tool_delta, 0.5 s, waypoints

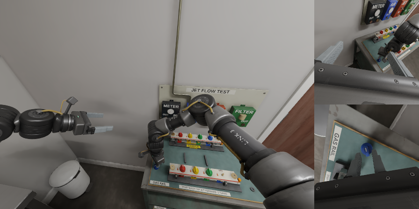R -6 664 345, 0 100 0, -51 0 86, 27. L -245 335 367, 65 49 58, 67 -1 -74, 110. Base. Camera 722, 0 55 84, 100 0 0

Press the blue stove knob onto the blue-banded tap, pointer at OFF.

R501500521500501500473 L500500500 B500500500
